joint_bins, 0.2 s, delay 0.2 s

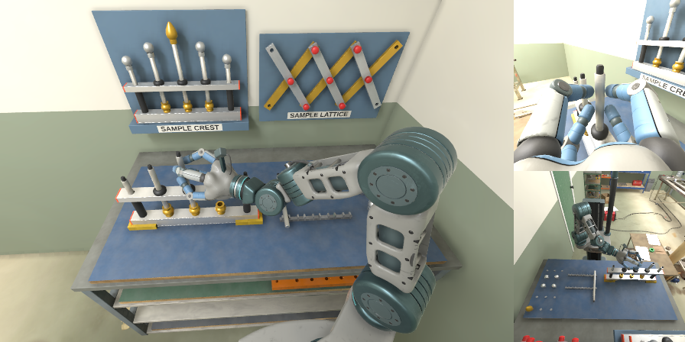R joints 44 -84 11 131 -29 -43 112, 498 324 253, 48 87 -7, 60 -39 -70, 33, tips 0 -26 157, 26 0 157, 0 26 158, -25 0 157. Torso joints 586. Base. Head -4 43. Camera 23 158 683, 73 -5 -68, -6 -100 0

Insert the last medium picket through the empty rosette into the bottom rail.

136 126 121 136 121 131 123 66 128 129 128 127 128 128 128 127 128 129 128 128 128 128 128 128 128 128
